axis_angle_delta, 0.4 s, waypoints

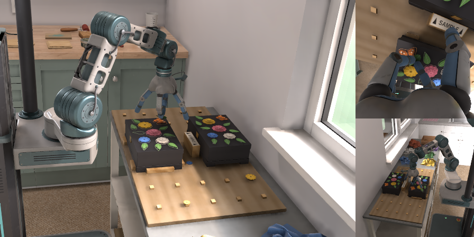R 430 74 146, 1 0 -100, -45 -89 -1, 2, tips 0 -11 156, 98 0 155, 0 10 157, -98 0 155. Base. Camera 46 -1431 837, 26 87 -42, 96 -25 7

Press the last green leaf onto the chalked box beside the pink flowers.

position: -7.8 -5.2 -0.6; rotation: -0.10 0.96 -0.25 0.7; gripper: 0.0; thumb: 0.0 0.6 -0.3; index: 0.0 0.0 -0.1; middle: 0.0 -1.0 -0.5; ring: 0.0 0.0 0.0
base: 0.0 0.0 0.0
